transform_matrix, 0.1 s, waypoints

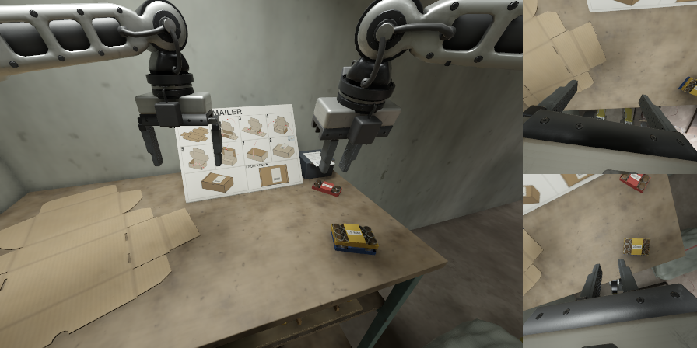R 455 -137 234, 24 3 -97, 14 -99 0, 30. L 477 147 235, 0 0 -100, 0 -100 0, 110. Base. Head 0 30. Camera 130 0 403, 86 0 -50, 0 -100 0
right matrix: 0.962 0.137 0.237 0.455 0.133 -0.991 0.030 -0.137 0.239 0.002 -0.971 0.234; gripper: 0.030
left matrix: 1.000 0.002 0.000 0.477 0.002 -1.000 0.000 0.147 0.000 0.000 -1.000 0.235; gripper: 0.110
base: 0.000 0.000 0.000
head: 0.004 0.528

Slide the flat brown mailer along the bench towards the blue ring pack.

right matrix: 0.962 0.137 0.238 0.456 0.133 -0.991 0.031 -0.137 0.240 0.002 -0.971 0.234
left matrix: 1.000 0.001 0.000 0.477 0.001 -1.000 0.000 0.148 0.000 0.000 -1.000 0.235
base: 0.000 0.000 0.118
